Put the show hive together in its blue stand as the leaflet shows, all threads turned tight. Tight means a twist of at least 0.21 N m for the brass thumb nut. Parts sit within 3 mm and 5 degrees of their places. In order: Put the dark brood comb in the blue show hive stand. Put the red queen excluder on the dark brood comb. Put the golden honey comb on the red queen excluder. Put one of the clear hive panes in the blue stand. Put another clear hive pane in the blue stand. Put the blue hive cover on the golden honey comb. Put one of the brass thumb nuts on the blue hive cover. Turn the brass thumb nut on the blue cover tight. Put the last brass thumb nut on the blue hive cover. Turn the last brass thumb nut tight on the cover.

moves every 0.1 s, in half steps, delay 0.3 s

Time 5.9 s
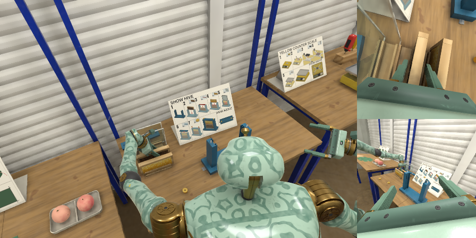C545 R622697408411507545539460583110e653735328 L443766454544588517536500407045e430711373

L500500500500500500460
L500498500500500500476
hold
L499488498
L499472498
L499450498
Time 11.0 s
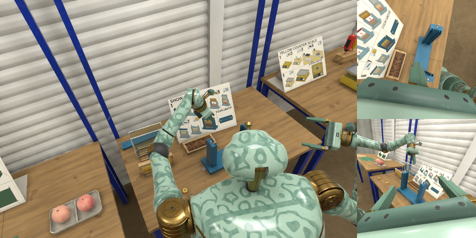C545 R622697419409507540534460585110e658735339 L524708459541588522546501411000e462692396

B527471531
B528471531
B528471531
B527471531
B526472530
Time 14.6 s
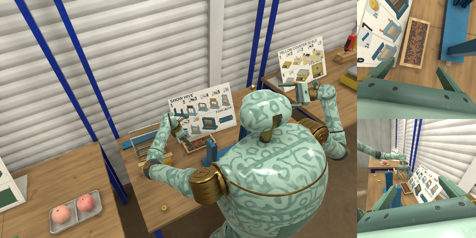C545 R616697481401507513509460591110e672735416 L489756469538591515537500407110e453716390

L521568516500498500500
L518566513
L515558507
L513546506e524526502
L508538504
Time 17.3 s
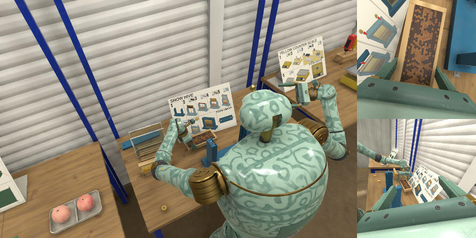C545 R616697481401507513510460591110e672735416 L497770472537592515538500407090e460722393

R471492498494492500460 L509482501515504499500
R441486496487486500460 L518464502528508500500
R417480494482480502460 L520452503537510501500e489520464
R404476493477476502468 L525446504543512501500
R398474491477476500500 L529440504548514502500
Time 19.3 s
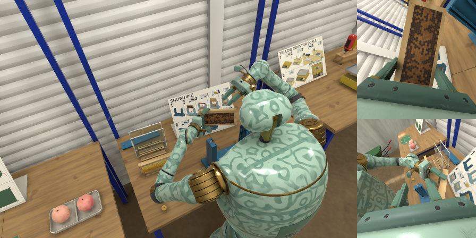C545 R539682457427559465468516593045e633699475 L523718474557518580502597477090e459736372

R518510542516542473500 L508482499513504500500
R525506550511542479500
R525504544508536486500
R519502534507526491500 L501500497
R511500517504514494500
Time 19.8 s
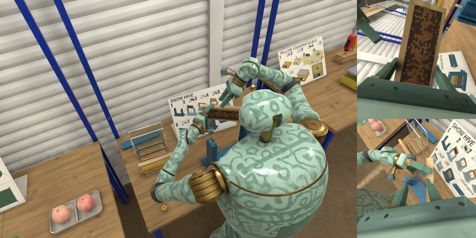C545 R536686461447585497505506600045e625678479 L528709473562500578500600500090e459736373

hold
hold
hold
hold
hold
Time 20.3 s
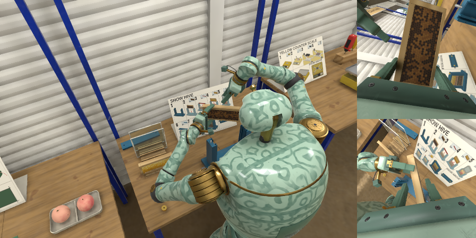C545 R540687469455589512525500597045e627673478 L528709473562500578500600500090e459736372

hold
R501498497
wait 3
R489520498500498500500
R480540499
R478546499500496500500 L500498500
R480542499
R485538499
R490532502
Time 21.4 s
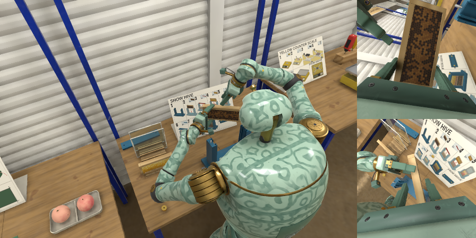C545 R537692469455589511524500597045e625677478 L528709473562500578500600500090e459736373

R492530501
R494526500
R496516500
hold
hold
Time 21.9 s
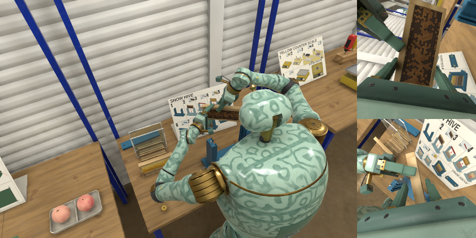C545 R534701469455589510523500597045e624682479 L528709473562500578500600500090e459736373

hold
R502500499500500500460
R502500499500500500460
R501498497500500500460
R499498498500500500490
R499498498500500500490
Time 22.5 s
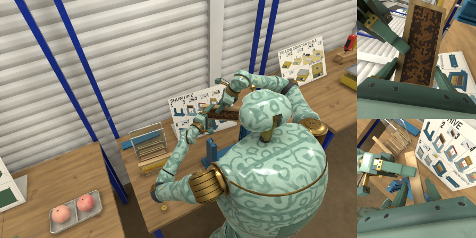C545 R533704469455589510523500597043e624683479 L528709473562500578500600500090e459736373

R501498497500500500490
hold
hold
hold
hold
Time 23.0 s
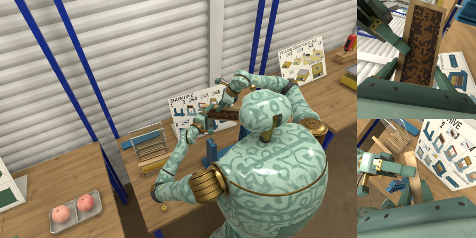C545 R533704469455589511523500597024e624683479 L528709473562500578500600500090e459736373

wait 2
L500498500500500500520
hold
R500498500
L501500497
L490500491
L472500476
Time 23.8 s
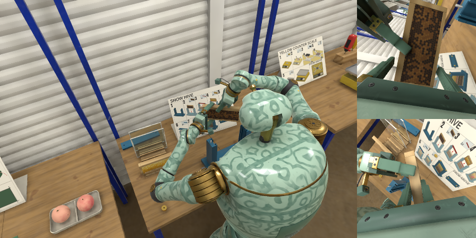C545 R533704469455589511523500597024e624683479 L528708473562500578500600500110e459736373

L453500464496498500500
L439502456487492499500
L428506456475484496500
L422510456462476495500
R506498487500488500500 L418514458453472494500
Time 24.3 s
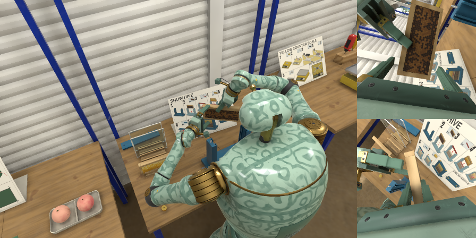C545 R533704469455589511523500597024e624683479 L520709468561502579500600497110e454733367

R513498465500470500500 L416514458451470495500
R522496445500452500500 L418514458451468495500
R531496429500438500500e518514498 L420514457451468495500
R532500426500434500500 L425514458456472495500
R531508433500440500500 L433512463460474496500
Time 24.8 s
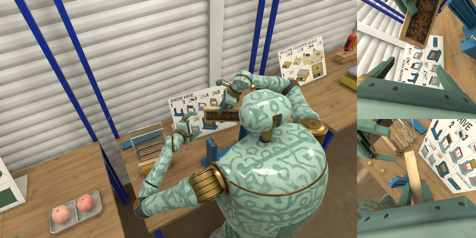C545 R535704464454589504508500600024e625684478 L498712456542531585510592461110e445726352

R522518451499456498500 L446508469466478495500
R512528474499476498500 L459506475473484497500
R505526492 L472504483482490498500
R501514497500498500500
hold
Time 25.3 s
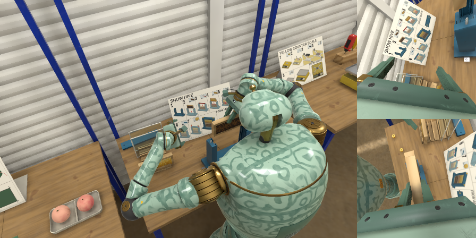C545 R543706448458589481459500591024e629687478 L481715446525559577527572436110e437712345

R502498499
hold
R501498497
R500502494
R499504492500502500500
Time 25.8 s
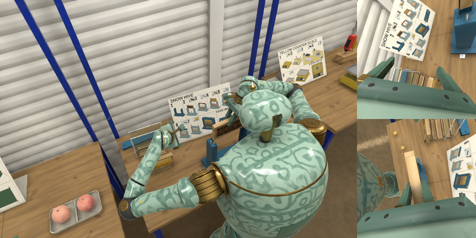C545 R543709448458589480457500590024e630689477 L478716445523563574530568433110e436709344

R502506493
R502506495
R501508497
R499508498
R500508500
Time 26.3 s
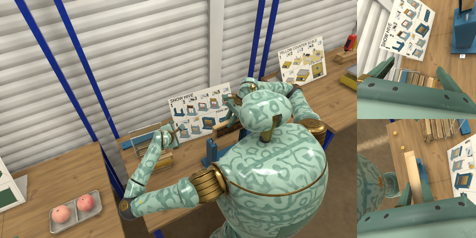C545 R543711446458589480458500591024e630690477 L478716445523563574530568433110e436709344

R502508499
R502508499
R502508499
R500508500
R499508498
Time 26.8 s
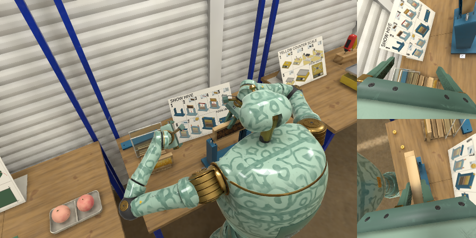C545 R543714446458589480458500591024e630692477 L478716445523563574530568433110e436709344

R501508497497500499500
R502506499
R502502499500500500500
hold
hold
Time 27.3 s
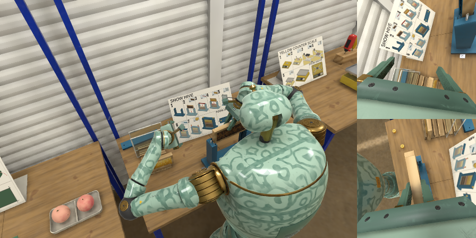C545 R543716446458589480458501591024e631693477 L478716445523563574530568433110e436709344

hold
R500526500
R500554500
R500570500
R505578502
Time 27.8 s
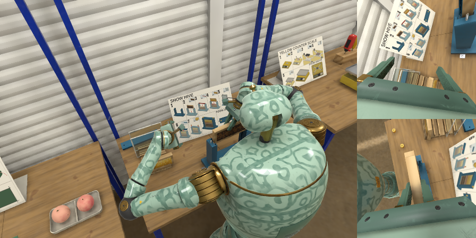C545 R543717446459589480458501591024e631693477 L478716445523563574530568433110e436709344

R513582506
R503500503500500500500
hold
hold
hold
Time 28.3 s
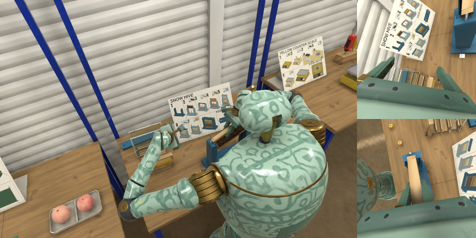C545 R541727445458589480458501591023e632699475 L478716444523563574530568433110e436709344

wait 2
R503500501
R500498500
R500496500
R500486500500500504500
R499478498498500505500
R502472499496500508500
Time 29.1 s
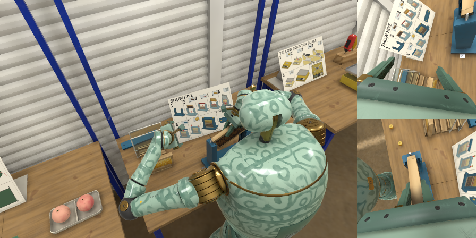C545 R541727446458588480458501591024e632700475 L478716445523563574530568433110e436709344

R503468501494500513500
R505464502492498518500
R507462502491498522500
R507464502489498523500
R507468502489498523500
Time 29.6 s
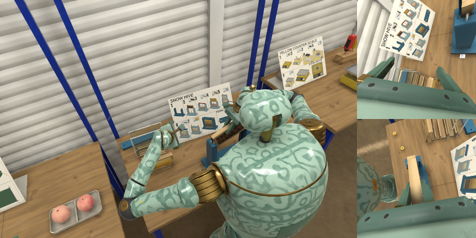C545 R541721446451584476457501590024e636700474 L478716445523563574530568433110e436709344

R505476502491498521500
R503486501492500518500
R500496500495500515500
R499502498495500510500
R499500498498500505500
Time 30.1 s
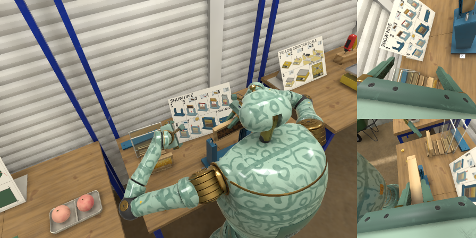C545 R543712447435569468456500590024e645705470 L478716445523563574530568433110e436709344

hold
hold
hold
R499502498
R499508498
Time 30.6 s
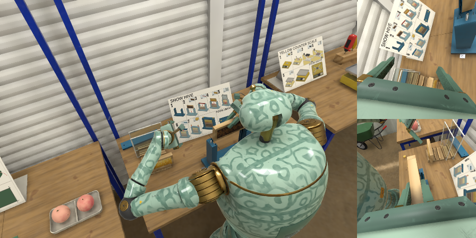C545 R543712447431564466456500590024e647707468 L478716445523563574530568433110e436709344

R499510498
R500510500501500497500
R500508500
R502508499
R501510497
R501508497
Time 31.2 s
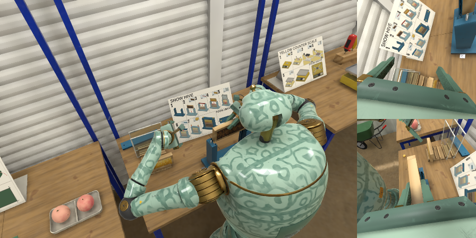C545 R542715447431564466456500590024e647708468 L478716445523563574530568433110e436709344

R500508500
R500510500
hold
R502500499
hold
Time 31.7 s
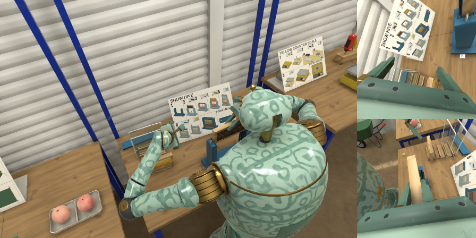C545 R542717446432565466456500590024e648709467 L478716445523563574530568433110e436709344

hold
R500516500
R500534500
R502542499
R502540499
